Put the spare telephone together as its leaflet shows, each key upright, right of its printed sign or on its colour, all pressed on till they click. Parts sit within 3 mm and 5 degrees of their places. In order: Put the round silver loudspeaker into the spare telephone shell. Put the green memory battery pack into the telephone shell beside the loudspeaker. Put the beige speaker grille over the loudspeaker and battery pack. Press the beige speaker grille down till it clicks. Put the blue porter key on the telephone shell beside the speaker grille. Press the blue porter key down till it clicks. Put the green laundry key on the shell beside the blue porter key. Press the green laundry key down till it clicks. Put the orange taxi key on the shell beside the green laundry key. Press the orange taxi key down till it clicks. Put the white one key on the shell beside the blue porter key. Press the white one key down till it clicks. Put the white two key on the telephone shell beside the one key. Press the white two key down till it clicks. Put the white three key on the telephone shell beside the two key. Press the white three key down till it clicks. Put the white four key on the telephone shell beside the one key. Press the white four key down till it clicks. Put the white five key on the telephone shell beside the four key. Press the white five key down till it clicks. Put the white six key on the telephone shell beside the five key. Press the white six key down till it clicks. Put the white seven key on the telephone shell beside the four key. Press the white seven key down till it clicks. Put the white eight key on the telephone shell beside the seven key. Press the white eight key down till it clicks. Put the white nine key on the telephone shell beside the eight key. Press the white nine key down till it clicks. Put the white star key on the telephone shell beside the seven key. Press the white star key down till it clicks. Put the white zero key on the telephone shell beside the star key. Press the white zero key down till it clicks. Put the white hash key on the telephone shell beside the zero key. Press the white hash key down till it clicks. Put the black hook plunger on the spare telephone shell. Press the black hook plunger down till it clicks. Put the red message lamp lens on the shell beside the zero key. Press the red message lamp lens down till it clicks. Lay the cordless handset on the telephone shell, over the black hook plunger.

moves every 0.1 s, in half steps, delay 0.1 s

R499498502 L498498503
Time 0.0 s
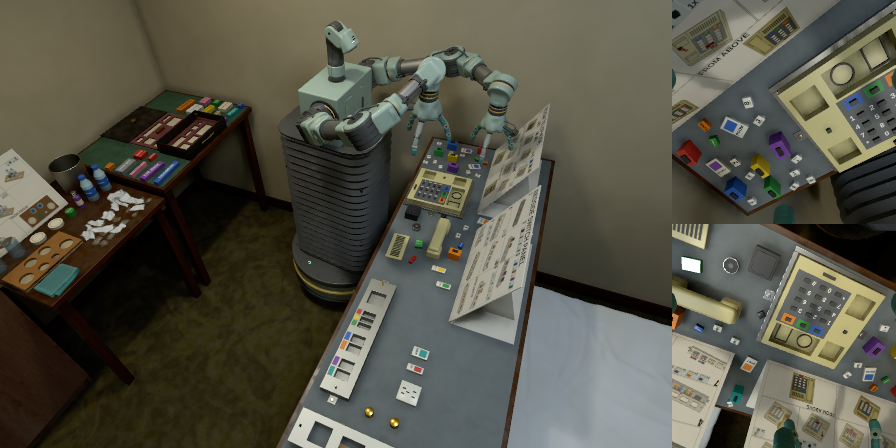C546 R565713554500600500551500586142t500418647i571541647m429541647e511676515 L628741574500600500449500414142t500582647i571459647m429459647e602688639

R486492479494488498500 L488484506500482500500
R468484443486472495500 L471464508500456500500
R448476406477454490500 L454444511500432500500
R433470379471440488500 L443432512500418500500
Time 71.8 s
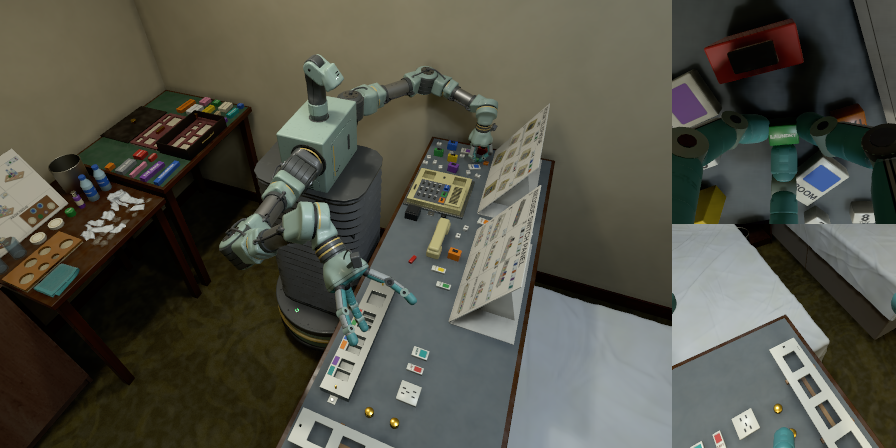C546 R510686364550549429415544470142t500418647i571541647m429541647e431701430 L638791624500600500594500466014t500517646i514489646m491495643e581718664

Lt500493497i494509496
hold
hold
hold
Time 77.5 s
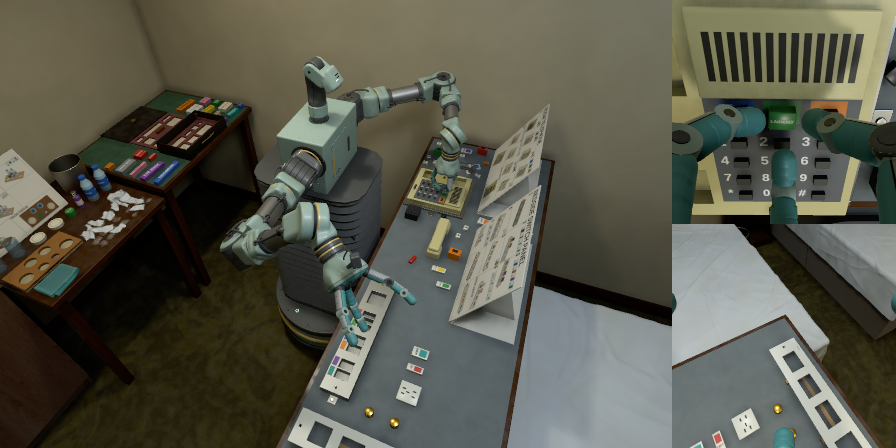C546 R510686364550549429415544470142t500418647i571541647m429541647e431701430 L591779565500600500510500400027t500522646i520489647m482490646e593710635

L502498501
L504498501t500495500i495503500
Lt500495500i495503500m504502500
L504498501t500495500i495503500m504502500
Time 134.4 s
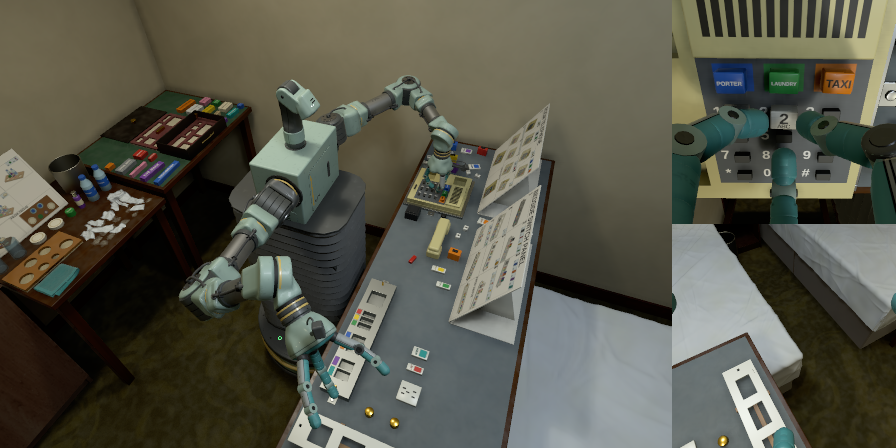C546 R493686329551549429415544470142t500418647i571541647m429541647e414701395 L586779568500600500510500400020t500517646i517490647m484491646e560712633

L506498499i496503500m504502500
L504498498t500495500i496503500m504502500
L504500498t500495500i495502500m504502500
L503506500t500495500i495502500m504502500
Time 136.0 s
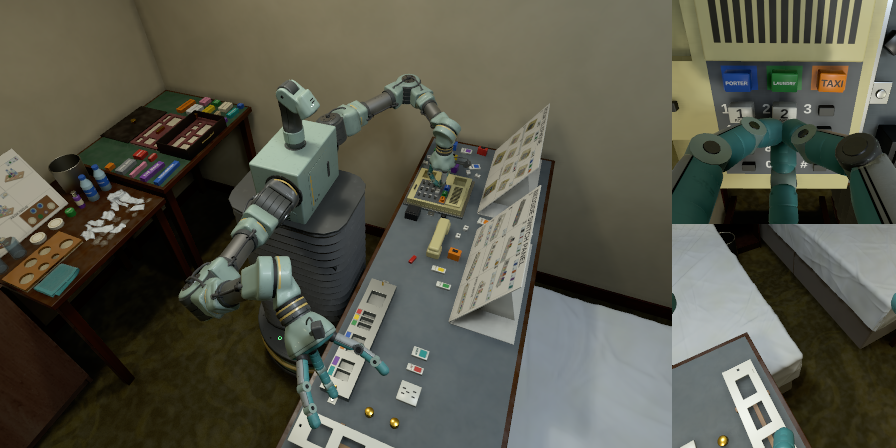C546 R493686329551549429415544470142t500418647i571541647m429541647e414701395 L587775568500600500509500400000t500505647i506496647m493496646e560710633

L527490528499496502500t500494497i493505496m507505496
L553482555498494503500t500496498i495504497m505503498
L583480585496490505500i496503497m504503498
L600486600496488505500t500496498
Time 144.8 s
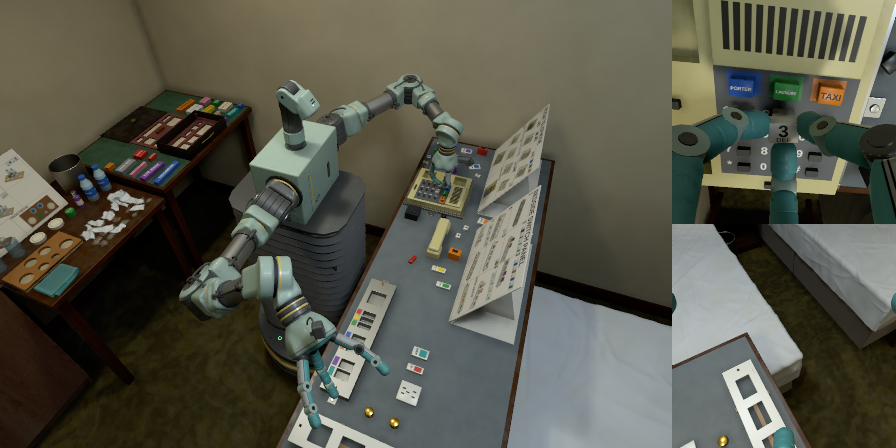C546 R493686329551549429415544470142t500418647i571541647m429541647e414701395 L585775564501600501515501401014t500517647i516491646m492495643e563710629

hold
hold
hold
hold
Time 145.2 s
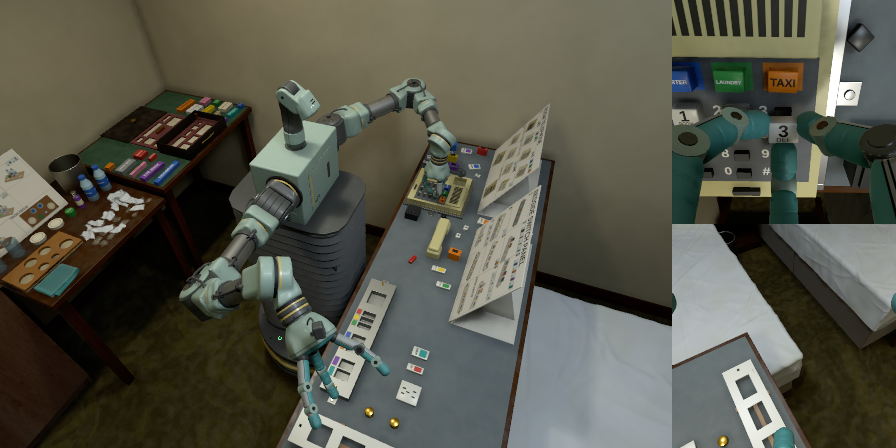C546 R493686329551549429415544470142t500418647i571541647m429541647e414701395 L581779560500600501510501400014t500517647i516491646m492495643e564712627

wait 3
L500498503
Le501494498
hold
hold
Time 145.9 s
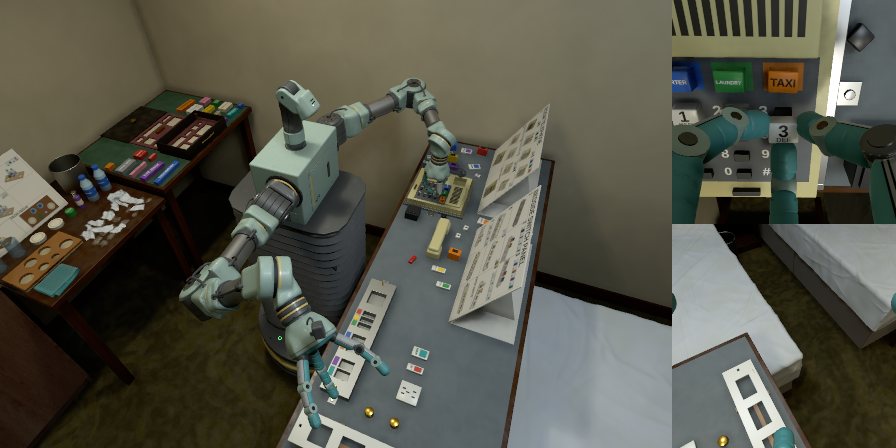C546 R493686329551549429415544470142t500418647i571541647m429541647e414701395 L581779560500600501510501400014t500517647i516491646m492495643e564711627

hold
hold
L502504501500502500500
L502512501
L502516501
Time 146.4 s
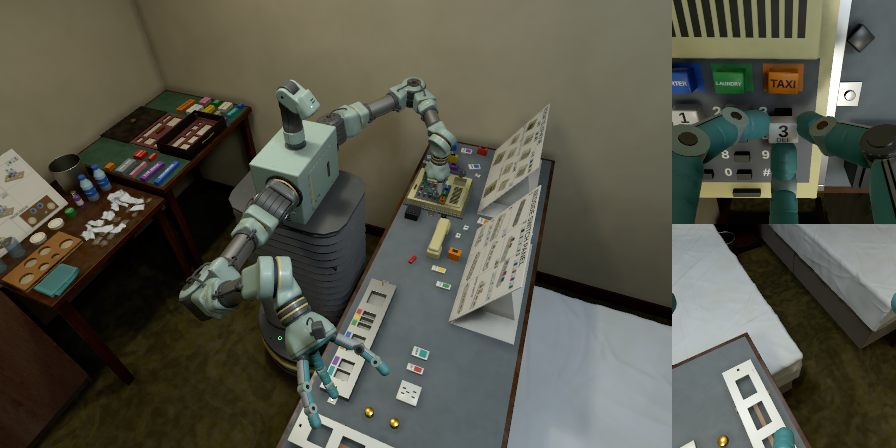C546 R493686329551549429415544470142t500418647i571541647m429541647e414701395 L582780560500600501509501400014t500517647i516491646m492495643e564711627

L499516502500502500500
L499514502
L499512502
hold
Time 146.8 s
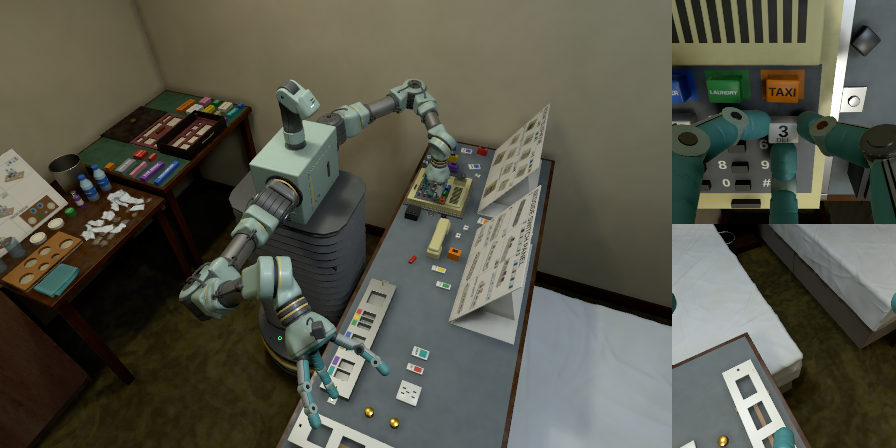C546 R493686329551549429415544470142t500418647i571541647m429541647e414701395 L582783560500600501508501400014t500517647i516491646m492495643e564712627

Lm500502500
hold
hold
Lt500496498i496505498m500500499
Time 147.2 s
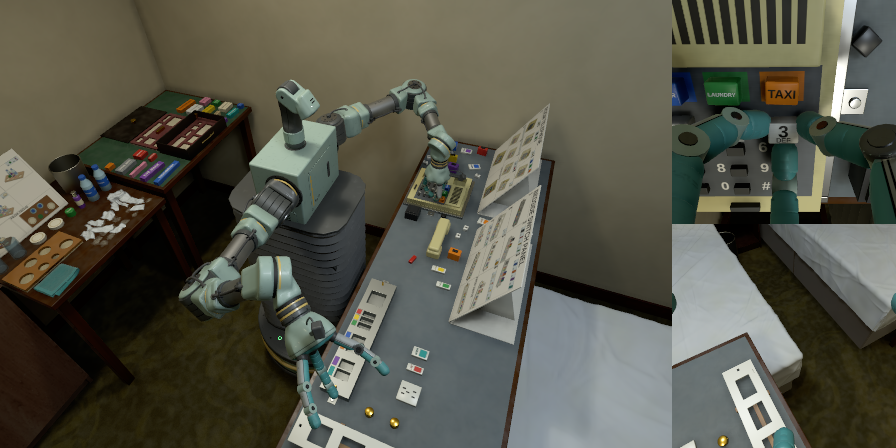C546 R493686329551549429415544470142t500418647i571541647m429541647e414701395 L582783560500600501508501400014t500517647i516491646m491496643e564713627

Lt500499500i500501500m500499500
Lt500502500i501499500m499499500
L500498503t500503500i503499500m498498500
Lt500503499i504498500m497498500
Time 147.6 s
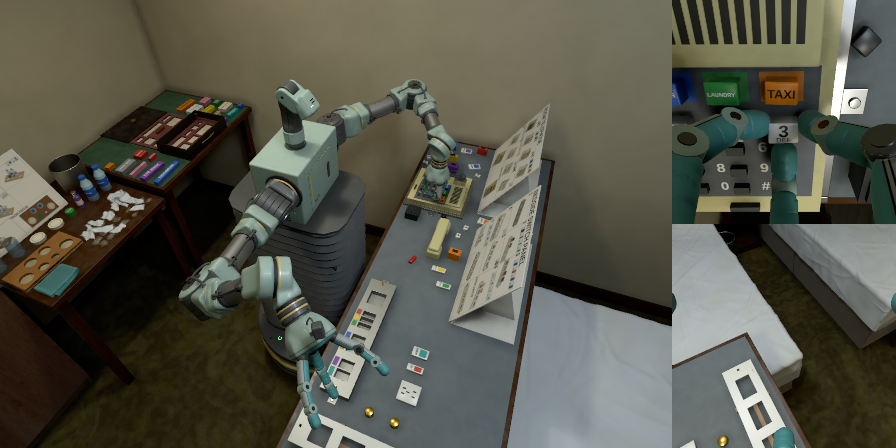C546 R493686329551549429415544470142t500418647i571541647m429541647e414701395 L582783560500600501508501400017t500520647i516490646m490494643e564713627

hold
Lt500501500i504498501
Li505498501
L499490502i505497501
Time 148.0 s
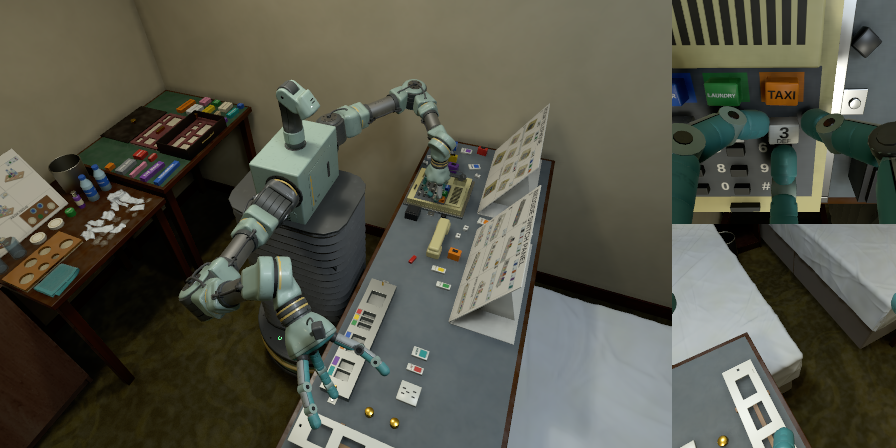C546 R493686329551549429415544470142t500418647i571541647m429541647e414701395 L582783560500600501508501400021t500522647i518490646m488493643e564713627

L499476502
L498470503i504497501
Li500499501m498499501
Li498501500m496498502
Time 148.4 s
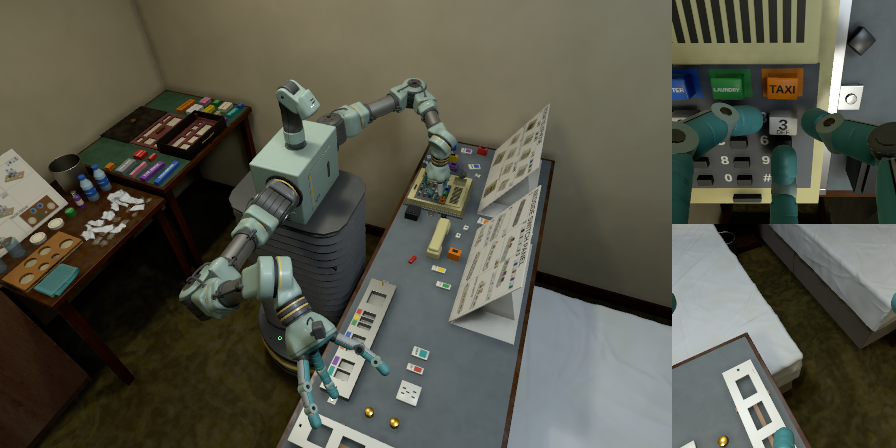C546 R494686329551549429415544470142t500418647i571541647m429541647e414701395 L582780560500600501508501400024t500522647i522488647m488493643e564711627

Lm495497503
Lm495497503
hold
Lt500495500i496502500m502501501
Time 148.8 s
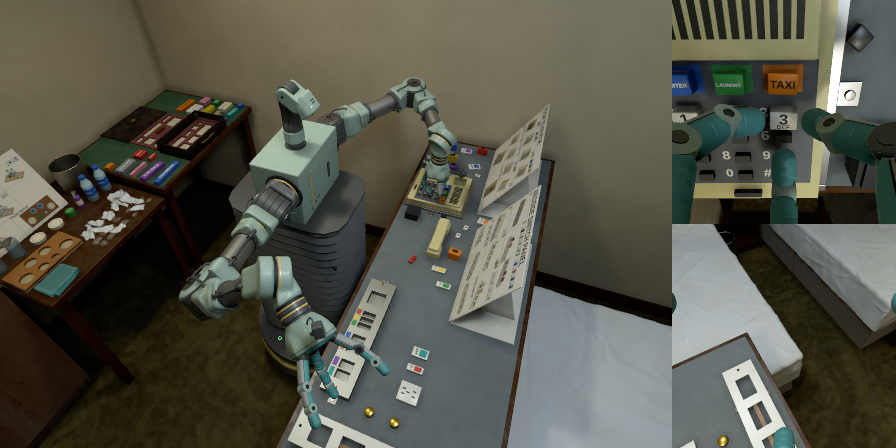C546 R493686329551549429415544470142t500418647i571541647m429541647e414701395 L582779560500600501508501400027t500522647i520488647m483490646e564711627

L502498501m504502500
L503498500t500495500i496502500m505503500
L504498501t500495500i496503500m505503500
L504496501t500495500i496503500m504503500
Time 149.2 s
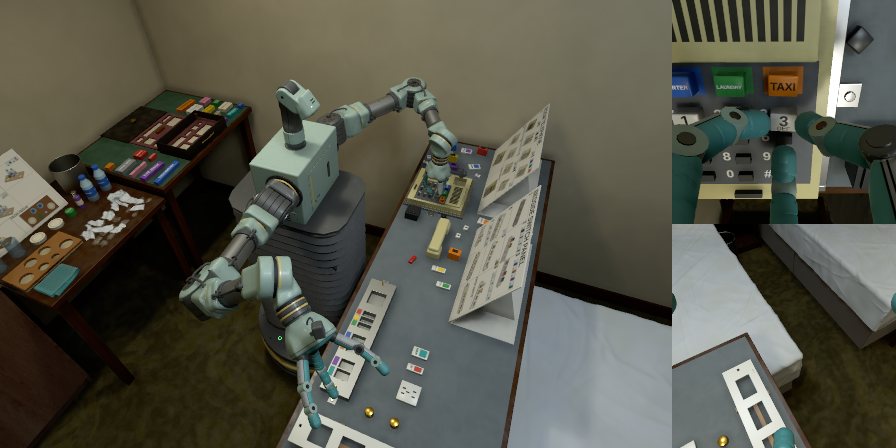C546 R493686329551549429415544470142t500418647i571541647m429541647e414701395 L582779560500600501508501400017t500516647i516491647m487492647e564711627

L504498501t500495500i496503500m505503500
L504498501t500495500i495502500m505503500
L503504500t500495500i495502500m505503500
L502510501t500495500i495502500m505503500
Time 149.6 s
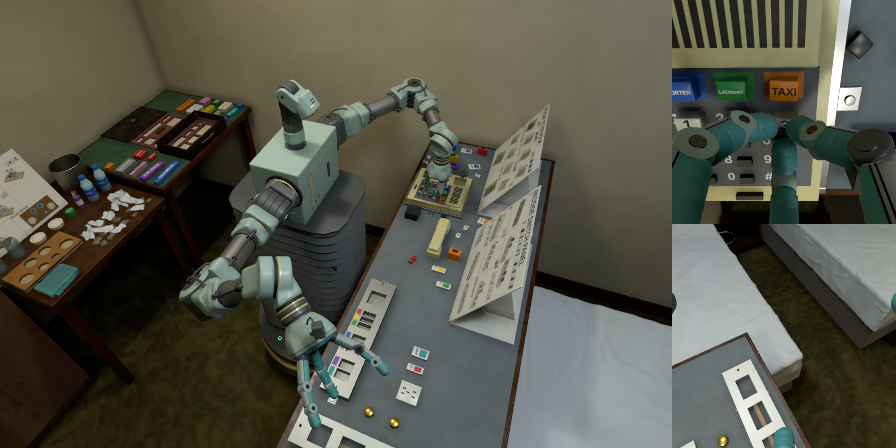C546 R493686329551549429415544470142t500418647i571541647m429541647e414701395 L583779560500600501508501400006t500510647i511494647m491495647e564711627

L499518502t500495500i495503500m505502500
L499522502i495503499
L499522502t500497499i498502499m503502499
L500516503t500494497i493504496m508505496
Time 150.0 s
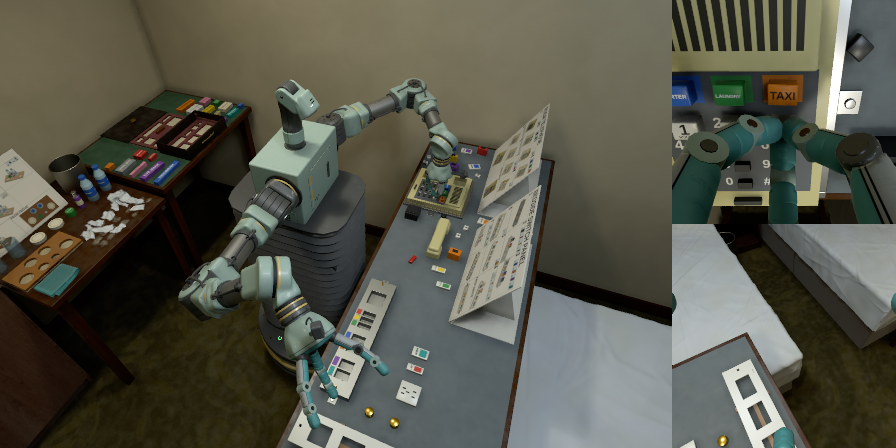C546 R493686329551549429415544470142t500418647i571541647m429541647e414701395 L583780559500600500508500400000t500507648i508495648m494496648e564711626

L499488504t500491495i489507493m512508493
L499460504t500490495
L500454503m512508493
hold
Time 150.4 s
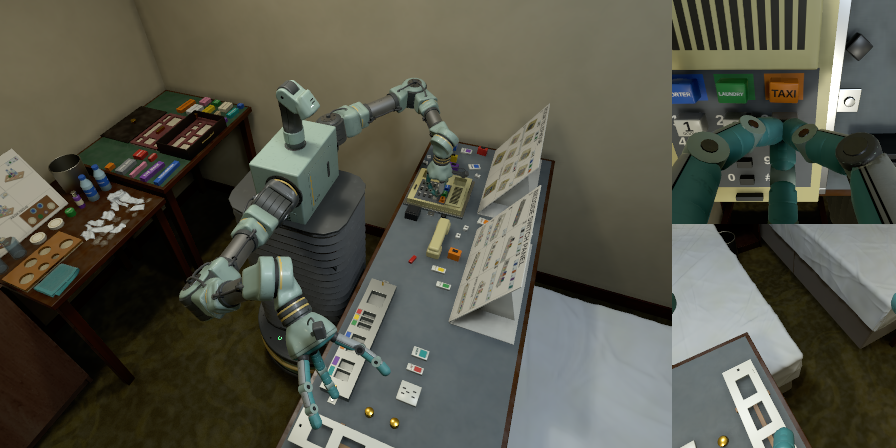C546 R494686329551549429415544470142t500418647i571541647m429541647e414701395 L583778559500600501508501400000t500506647i507496647m495496648e564711626

Lt500491495
L498492503
hold
L500498503
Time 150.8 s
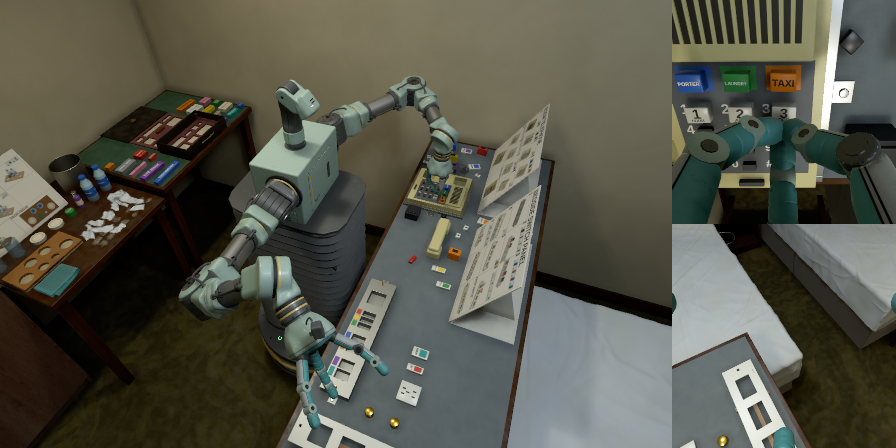C546 R493686329551549429415544470142t500418647i571541647m429541647e414701395 L583775559500600501508501400000t500506647i507496647m495496648e564709627

L504494485500506500500t500494497i493504496m508506495
L511486456501514498500t500496498i495503498m506504497
L521482418503526500500i495503497
L529484389506534499500i495503497m506504496
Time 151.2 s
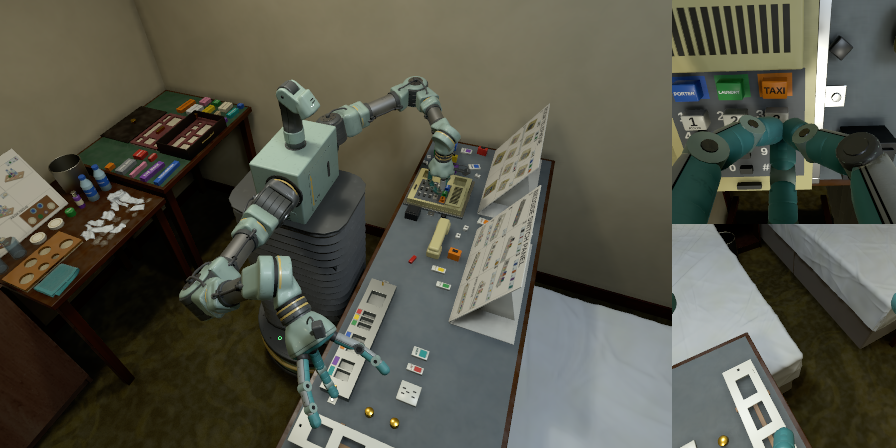C546 R493686329551549429415544470142t500418647i571541647m429541647e414701395 L585773554500600501502501400000t500507647i507496647m494496648e567707621

L532490371506538499500
L534496365506540499500t500496497
L534502365506542499500m506503496
L533508370507540500500
